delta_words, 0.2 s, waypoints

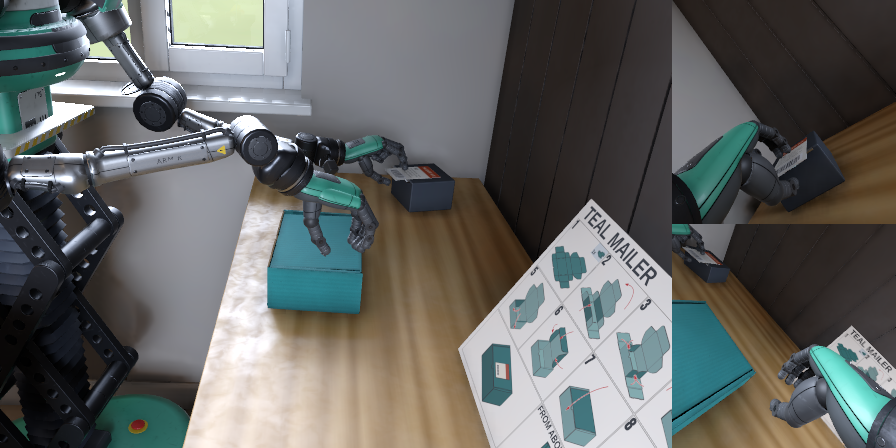R 27 419 817, 16 98 6, 91 -17 37, 30, tips 15 24 124, 21 70 125, 4 69 125, -12 69 122, -28 72 109. L 162 499 1345, 70 68 21, -66 73 -19, 37, tips 15 -21 124, 24 -72 125, 6 -73 125, -10 -40 67, -22 -39 59. Base. Camera 1419, 2 43 90, 100 -5 0

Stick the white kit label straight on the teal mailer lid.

R right 0 close 1t500500500i500500500m500500500r500500500l500500500 L right 0 close 9t500495500i500505500m500504500r500500500l500500500 B500500500
